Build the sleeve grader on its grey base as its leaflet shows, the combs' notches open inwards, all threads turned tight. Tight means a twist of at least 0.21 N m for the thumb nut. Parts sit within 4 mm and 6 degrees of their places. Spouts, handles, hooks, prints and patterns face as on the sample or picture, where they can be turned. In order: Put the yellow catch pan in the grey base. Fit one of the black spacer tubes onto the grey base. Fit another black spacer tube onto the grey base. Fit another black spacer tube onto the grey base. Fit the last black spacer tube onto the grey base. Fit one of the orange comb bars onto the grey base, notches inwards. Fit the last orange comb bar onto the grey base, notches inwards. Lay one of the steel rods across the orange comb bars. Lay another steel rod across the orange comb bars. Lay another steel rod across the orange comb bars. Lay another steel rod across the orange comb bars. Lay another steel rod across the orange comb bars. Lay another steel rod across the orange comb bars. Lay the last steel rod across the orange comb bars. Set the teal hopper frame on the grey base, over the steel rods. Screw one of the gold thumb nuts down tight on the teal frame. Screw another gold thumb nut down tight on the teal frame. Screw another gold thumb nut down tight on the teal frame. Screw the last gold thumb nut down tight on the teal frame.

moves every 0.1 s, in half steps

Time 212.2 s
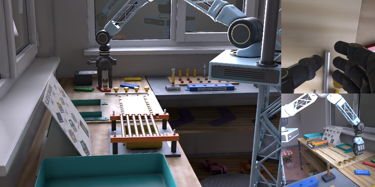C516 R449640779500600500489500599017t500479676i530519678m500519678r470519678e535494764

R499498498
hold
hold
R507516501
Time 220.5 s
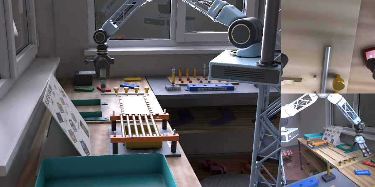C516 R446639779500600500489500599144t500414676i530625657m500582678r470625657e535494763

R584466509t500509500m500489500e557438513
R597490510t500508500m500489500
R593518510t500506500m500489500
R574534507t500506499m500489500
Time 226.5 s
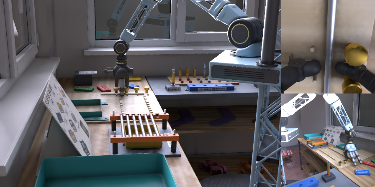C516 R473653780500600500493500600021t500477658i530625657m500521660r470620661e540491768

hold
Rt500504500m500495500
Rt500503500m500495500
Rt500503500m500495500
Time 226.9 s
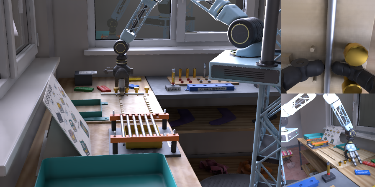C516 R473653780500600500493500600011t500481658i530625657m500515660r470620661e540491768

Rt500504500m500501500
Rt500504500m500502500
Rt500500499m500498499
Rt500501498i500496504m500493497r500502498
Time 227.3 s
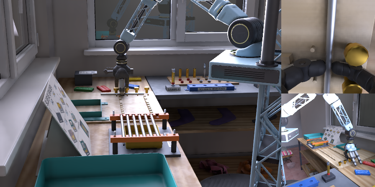C516 R473653780500600500493500600008t500484658i530625657m500516660r470620661e540491768

Rt500502498i500493506m500490496r500498502
Rt500503498i500493506r500494505
Rt500504498i500492506m500492497r500493505
Ri500492506r500493505
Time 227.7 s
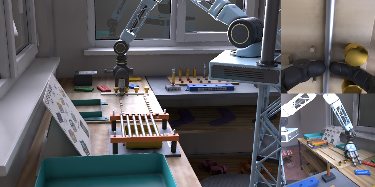C516 R473654780500600500493500600005t500484657i530618663m500512659r470616665e540491768

Rt500505498i500492506r500495504
Ri500492505r500494504
Ri500492505r500496503
Ri500493504m500492496r500499501
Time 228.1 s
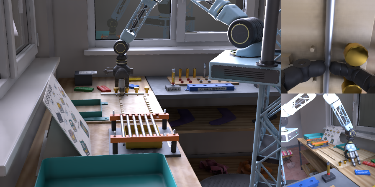C516 R473653780500600500493500600005t500484657i530607670m500512660r470605672e540491768

R500500500t500504498i500493504m500493497
Rt500502499i500497502m500496498r500505497
R500498500i500500499r500506496
Ri500503498r500506496
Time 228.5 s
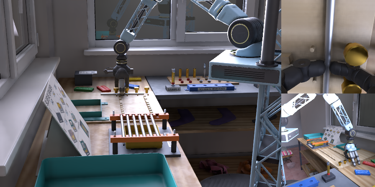C516 R473653780500600500493500600005t500484658i530603673m500512660r470610669e540491768

R500498500i500504497r500505496
R500496500
Rt500503499i500504498r500503497
R500496500
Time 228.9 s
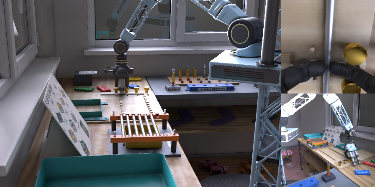C516 R473653780500600500493500600004t500484657i530607670m500512660r470611668e541490768

R500490500m500496498
R500476500t500504498i500498501m500495497r500504497
R500452500m500493497r500504497
R500424500t500505497i500496502r500502498
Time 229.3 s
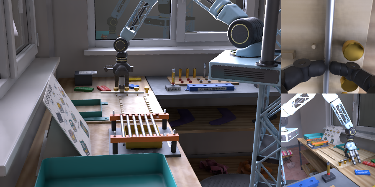C516 R473648780500600500494500600005t500484658i530607670m500512660r470610669e542487767

R503406492500498500500i500494503m500492496r500501499
R506404478500494500500t500506497i500493504m500491495r500501500e542436476
R515416453502488499500i500492504r500502499e537436468
R523436419504478500500e527436450
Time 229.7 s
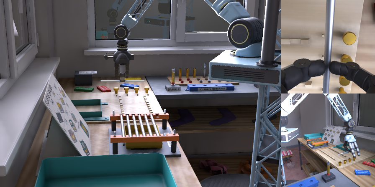C516 R474630776499600501489499599004t500484658i530600674m500512660r470608670e550474762

R531454390506470500500i500495502r500499500e519438434
R537470373506466500500
R538480370506464500500
R540488369505462502500r500495503
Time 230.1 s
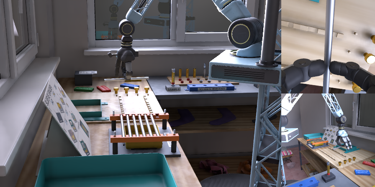C516 R481623752498600505467494594004t500484658i530596676m500512660r470607670e553462747

R540492365505462502500r500493504
R542496364505462502500e499466418
R541498362505462502500e496472415
R541500367505464502500i500499501r500497501e498476415
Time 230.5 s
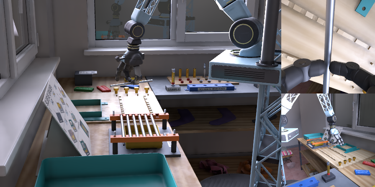C516 R489623725493599509443489582004t500484658i530595676m500512660r470601674e553455730

R541500367506464504500e500482426
R543500366506462504500r500497501e500490452
R543502366504462505500r500496502e495498472
R539502368502464506500e492498460
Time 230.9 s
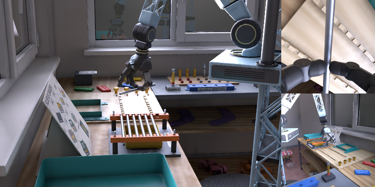C516 R497623697488599511425484564004t500484658i530595677m500512660r470597675e553452717

R539502368502464506500e493496434
R539500368502462506500e497494417
R542500369502462506500e499498416
R542500369502464506500e499500418
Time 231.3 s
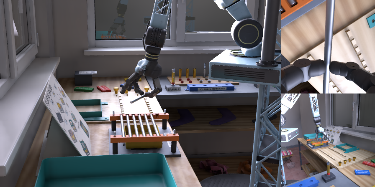C516 R505623670481598509412479542004t500484658i530595677m500512660r470595677e551451702

R543500366502462506500e498504421
R542500364500462506500e498510425
R540502365500462506500
R541504367500462506500
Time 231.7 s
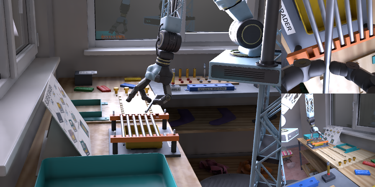C516 R513624643474597505405474517004t500484658i530595677m500512660r470595677e551453686

R540510369500462506500
R536524382499466507500
R529538406498472505500
R517542441497484503500
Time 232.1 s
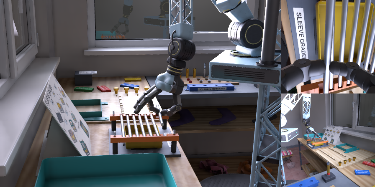C516 R520627621470595499405470496004t500484658i530595677m500511660r470595677e547459671

R507536474498492501500
R502522495498498501500
hold
hold
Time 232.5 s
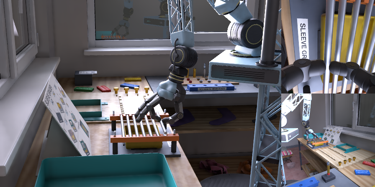C516 R521634615469595497405469491004t500484658i530595677m500511660r470595677e543464667

hold
R501498502
hold
R502498504
hold
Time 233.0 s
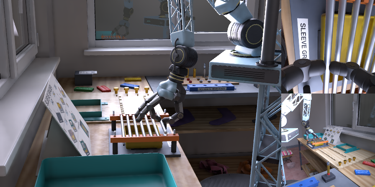C516 R521634615469595496405469491004t500484658i530595677m500511660r470595677e543463667

R501498502
hold
hold
R501498502503500501500
R500502504
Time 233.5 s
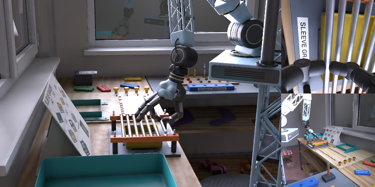C516 R521634616469595497405469491004t500484658i530595677m500511660r470595677e543463667

R500506504503500501500
R499510503
R501510502
R501510502
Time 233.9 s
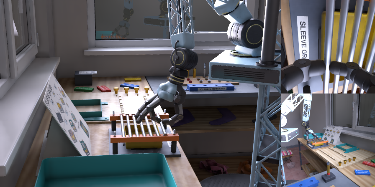C516 R521636616469595498406469490004t500484658i530595677m500511660r470595677e542465666

R501510502
R500510500
R501510502
R500508500
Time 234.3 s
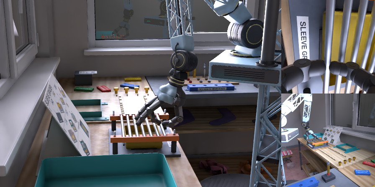C516 R521638616468595498406468490004t500484658i530595677m500512660r470595677e540467665

R500498500
hold
hold
hold
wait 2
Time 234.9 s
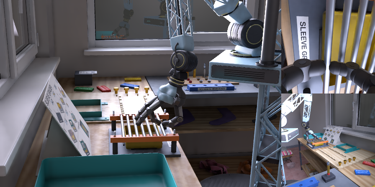C516 R521638616469595498406469490004t500484658i530595677m500511660r470595677e540467665

Rt500505497m500492496
R501500502t500502499m500497499
Rt500499500m500501500
hold
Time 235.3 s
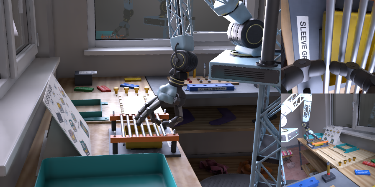C516 R521638616469595498406468490005t500484658i530595677m500512660r470595677e540467666

Rm500501500
Rt500498500m500502500
Rt500497500m500503500
Rt500494500i500507497m500507500r500507497
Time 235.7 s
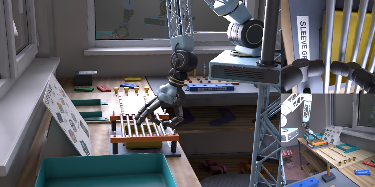C516 R521638616469595498406468490008t500482658i530595677m500514660r470595677e540467666

Rt500493500i500517491m500508500r500517491
Rt500495500i500519489r500521487
Ri500516490r500518487
Ri500512491r500514489
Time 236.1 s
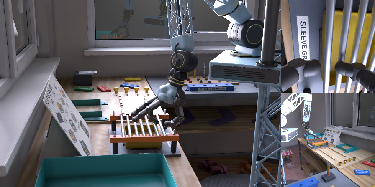C516 R521638616469595498406468490022t500477658i530615665m500521661r470616664e540467666

Ri500510492r500509492
Ri500508493r500506495
hold
hold
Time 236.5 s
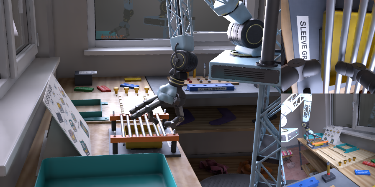C516 R521638616469595498406468490022t500476658i530624658m500521661r470624657e540467666

R500498500
R503488501
R504478500
R506470500
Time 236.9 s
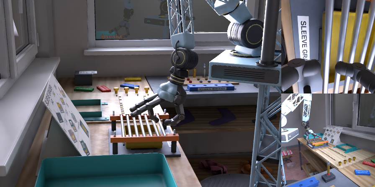C516 R522636616468595498406468490022t500476658i530624657m500522661r470624657e542465666

R506470500
R503478501
hold
R500498500
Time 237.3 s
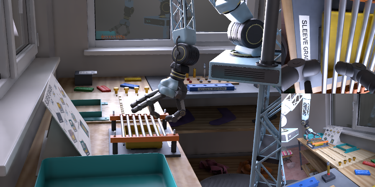C516 R522632616469595498406468490022t500476658i530624657m500522661r470624657e545461668

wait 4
R500500500
hold
hold
R500500500t500498501m500502501
Rt500481510i500499501m500520510r500499501
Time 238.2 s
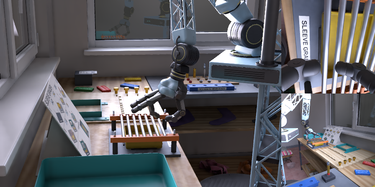C516 R522632616469595498406469490023t500476658i530624657m500522661r470624657e545461668

Rt500446514i500497502m500555515r500497502
Rt500425504i500498500m500571508r500496502
Rt500423489m500565495
Ri500497501m500543487r500497501
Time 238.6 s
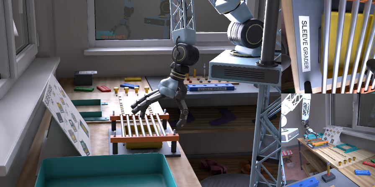C516 R522632616469595498406469490152t500410670i530621658m500590674r470620660e545461668

Rt500472487m500524488
Rt500488492m500516491
hold
R500494500t500497498
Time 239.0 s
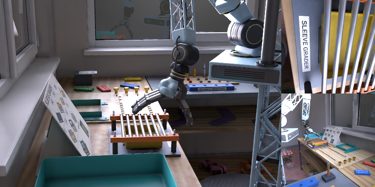C516 R522632616469595498406469490152t500382656i530619660m500617661r470618660e545461668

R498480501
R489462511
R472446526501500497500
R450442546501500493500
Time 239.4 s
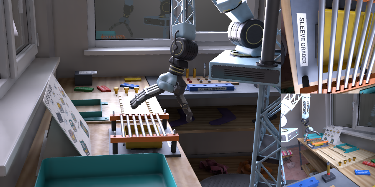C516 R521626617469595498406469490152t500380656i530619660m500619660r470618660e550456672

R427454564501500491500
R415474578501500491500e501486571
R406490583501500491500e497494546
R406500583501500491500e491502532
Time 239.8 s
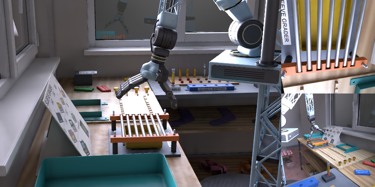C516 R504618633475597499404475490152t500380656i530619660m500619660r470618660e551452685

R405504584499500492500e480510532
R402508587501500491500e472518537
R401508590501500493500e468522539
R401508590501498493500e463528541
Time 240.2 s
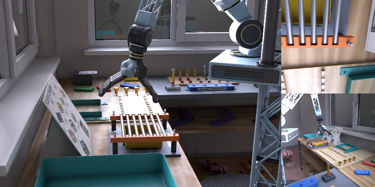C516 R484620650481598499402481490152t500380656i530619660m500619660r470618660e546456693

R399508591501498491500e456534557
R399510591501500491500e450544574
R398510589501500491500
R399510591501500493500
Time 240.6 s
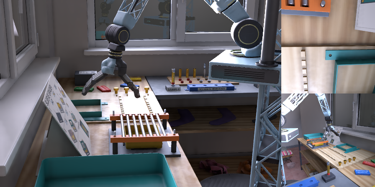C516 R464622668488599500401488489152t500380656i530619660m500619660r470618660e536465708

R399508591501498493500
R401510590501498491500
R399510591501500491500
R400514588500500494500e455574555
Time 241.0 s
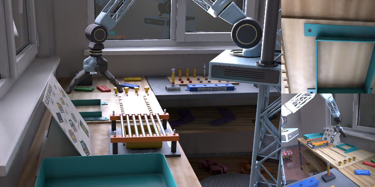C516 R444624687496600500401496488152t500380656i530619660m500619660r470618660e527478721

R410522577500500496500e456576546
R428532566500500496500
R455538542501500497500
R476534521
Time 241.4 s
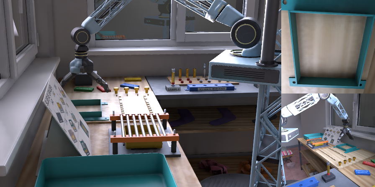C516 R429630701500600500401500488152t500380656i530619660m500619660r470618660e519492729

R493520505
hold
hold
hold
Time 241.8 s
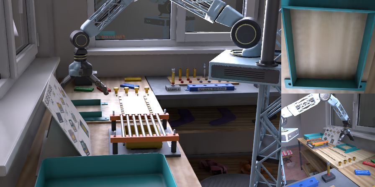C516 R428632701499600500401499488152t500380656i530619660m500619660r470618660e517494729

R500500500
R500502500
R500516504
R499534509
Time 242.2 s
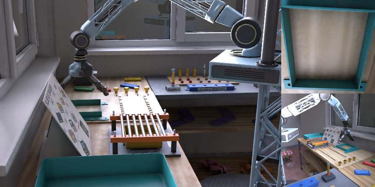C516 R428634702499600500401499488152t500380656i530619660m500619660r470618660e517495729

R501560513
R500574511499500498500
R502570506
R502550504
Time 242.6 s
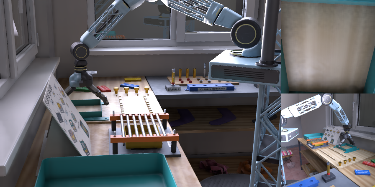C516 R428648704501600500401501488152t500380656i530619660m500619660r470618660e513503729

R501524502
hold
hold
hold
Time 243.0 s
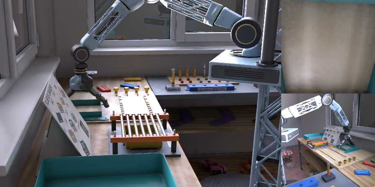C516 R428650704500600500401500488152t500380656i530619660m500619660r470618660e512505729

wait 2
Rt500504504i500496502m500496502r500496502
Rt500508507i500492505m500492505r500492505
Rt500511509i500489507m500489507r500490507
Rt500512510i500488508m500488508r500489508
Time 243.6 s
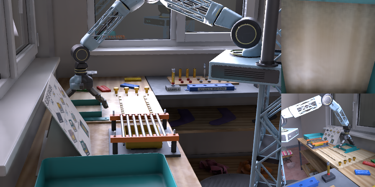C516 R428650704500600500401500488152t500386661i530612664m500612664r470612664e512505729

Rt500512510i500490507m500490507r500490507
Rt500508506i500490507m500490507r500497502
Rt500505503i500498501m500498501r500496502
R500504500501500502500t500510505i500496501m500496501r500494503
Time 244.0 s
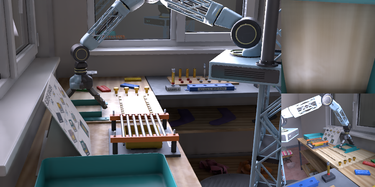C516 R428649704500600500401500488152t500390665i530607669m500607668r470607668e512505729

Rt500515508i500493503m500493503r500491505
Rt500514507r500491504
Rt500515508i500492504m500492504r500490505
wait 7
R500492500
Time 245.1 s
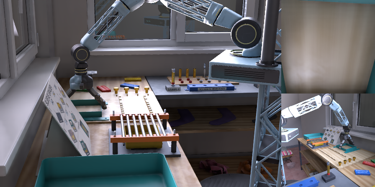C516 R428649704500600500401500488152t500392665i530605668m500606668r470606668e512505729

R500478500
R510464498
R526458496e523458508
R551452492e532442511
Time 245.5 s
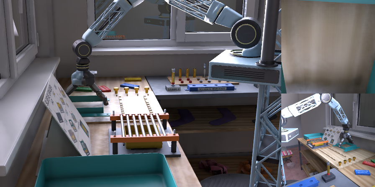C516 R431643703499600500401499488152t500392665i530605668m500605668r470606668e515500729

R576446491
R593438490
R599434490
R598438480
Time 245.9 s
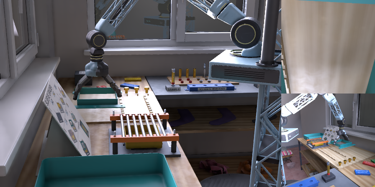C516 R449631701499600501401499488152t500392665i530605668m500605668r470606668e526482730

R596446461
R590458440
R581468422
R571480409e522464452
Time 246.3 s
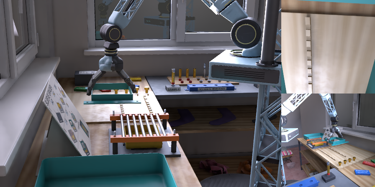C516 R467623689499600500401499488152t500392665i530605668m500605668r470606668e536468723

R563488399e514476449
R557492395
R552496395
R550496394499502498500
